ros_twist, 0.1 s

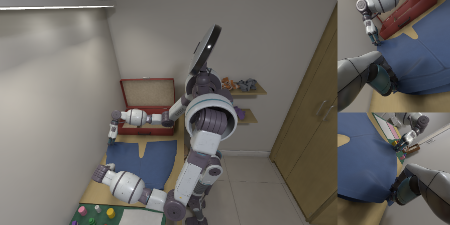R 756 -129 96, 39 10 -92, -14 99 5, 0, tips 21 44 154, 31 63 155, 6 61 155. L 627 186 75, 11 1 -99, -29 96 -2, 0, tips 20 -39 152, 28 -58 153, 6 -57 153. Base. Camera 121 803 1056, 10 -82 -56, -99 -9 -6

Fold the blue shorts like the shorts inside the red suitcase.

right_twist: {linear: {x: -0.046, y: -0.007, z: 0.076}, angular: {x: 0.02, y: -0.12, z: -0.01}}
right_gripper: {position: 0.000}
right_thumb: {thumb_x: 0.007, thumb_y: 0.022, thumb_z: -0.011}
right_index: {index_x: -0.004, index_y: -0.018, index_z: -0.006}
right_middle: {middle_x: 0.000, middle_y: 0.000, middle_z: 0.000}
left_twist: {linear: {x: -0.030, y: -0.008, z: 0.058}, angular: {x: 0.04, y: -0.16, z: -0.04}}
left_gripper: {position: 0.000}
left_thumb: {thumb_x: 0.000, thumb_y: 0.000, thumb_z: 0.000}
left_index: {index_x: 0.000, index_y: 0.000, index_z: 0.000}
left_middle: {middle_x: 0.000, middle_y: 0.000, middle_z: 0.000}
cmd_vel: {linear: {x: 0.000, y: 0.000}, angular: {z: 0.00}}
